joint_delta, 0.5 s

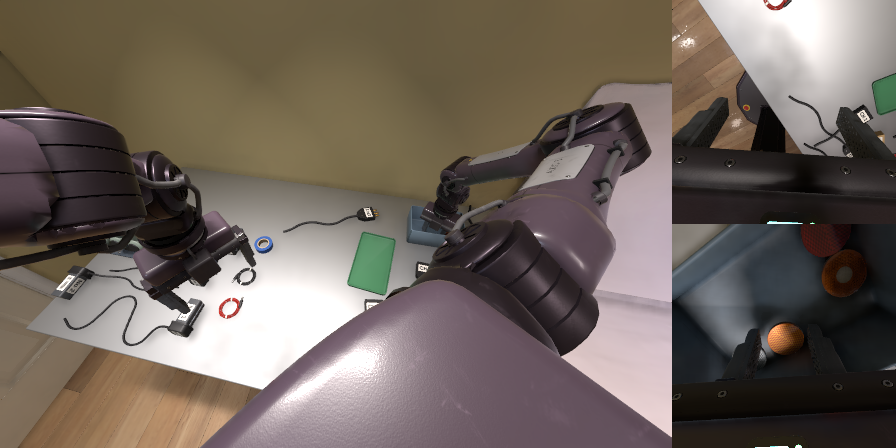R joints 24 95 -75 78 -40 14 161, 239 -651 808, 0 0 -100, -99 -15 0, 47. L joints 154 -3 -130 113 -26 45 -151, 374 -37 1121, 0 0 -100, 0 -100 0, 110. Torso joints 788. Base. Camera 109 -58 1494, 45 -43 -78, -69 -72 0

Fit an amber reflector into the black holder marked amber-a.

R495484496485509498499500 L500500500499500500500500 B500500500
